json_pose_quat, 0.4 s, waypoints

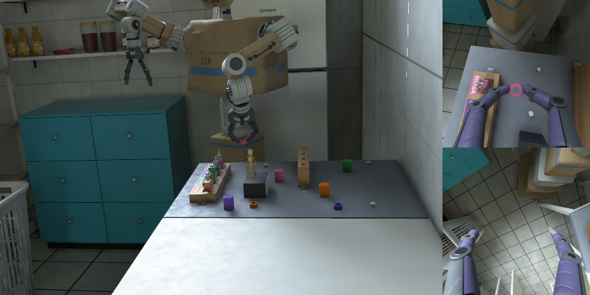R 308 -269 307, 0 0 -100, 0 100 0, 126, tips 0 -74 146, 0 74 147. L 356 301 131, -40 -30 -87, -62 78 2, 18, tips 0 17 145, 0 -17 146. Base. Camera 1704 1317 581, -74 -61 -27, -62 78 -7
{"right": {"position": [0.308, -0.269, 0.307], "rotation": [0.001, -0.001, -1.000, -0.001], "gripper": 0.126, "thumb": [0.000, -0.074, 0.146], "index": [0.000, 0.074, 0.147]}, "left": {"position": [0.356, 0.301, 0.131], "rotation": [0.247, 0.320, -0.911, 0.078], "gripper": 0.018, "thumb": [0.000, 0.017, 0.145], "index": [0.000, -0.017, 0.146]}, "base": [0.000, 0.000, 0.000]}

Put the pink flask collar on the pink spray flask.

{"right": {"position": [0.308, -0.268, 0.307]}, "left": {"position": [0.396, 0.238, 0.127], "rotation": [0.230, 0.459, -0.849, 0.124], "gripper": 0.003, "thumb": [0.000, 0.006, 0.141], "index": [0.000, 0.001, 0.139]}, "base": [0.000, 0.000, -0.001]}
